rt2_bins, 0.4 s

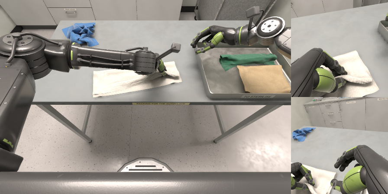R 561 -208 947, -14 73 -67, 98 20 1, 25, tips 15 27 125, 23 67 126, 6 67 125, -10 40 66, -21 39 60. L 519 -80 850, 6 -46 -88, -98 -20 4, 0, tips 14 -38 125, 25 -51 126, 7 -51 125, -10 -40 63, -21 -39 57. Base. Head 0 58. Camera 92 -2 1325, 53 0 -85, 0 -100 0

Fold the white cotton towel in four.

0 128 128 128 128 128 128 188 128 128 128 128 128 128 128 128 128 128 128 128 128 128 128 134 130 143 128 153 128 254 128 128 128 128 128 128 128 128 128 128 128 125 128 128 126 128 128 128 128 128
